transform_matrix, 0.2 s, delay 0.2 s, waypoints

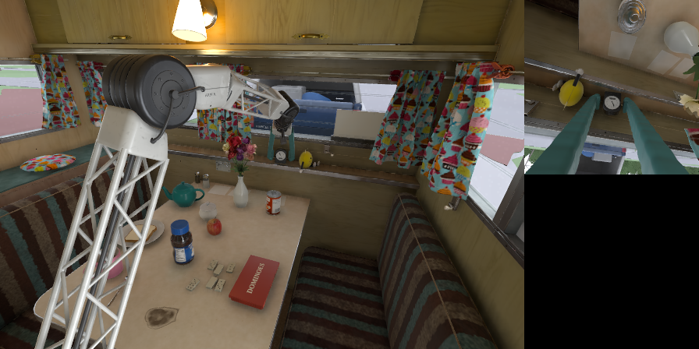R 1150 10 214, 67 26 -69, -37 93 0, 77. Camera 35 -445 639, 82 41 -41, 46 -89 2
matrix: -0.645 -0.369 0.670 1.150 -0.257 0.930 0.264 0.010 -0.720 -0.002 -0.694 0.214; gripper: 0.077

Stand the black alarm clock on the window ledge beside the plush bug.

matrix: -0.643 -0.375 0.667 1.115 -0.261 0.927 0.269 -0.009 -0.720 -0.001 -0.694 0.244
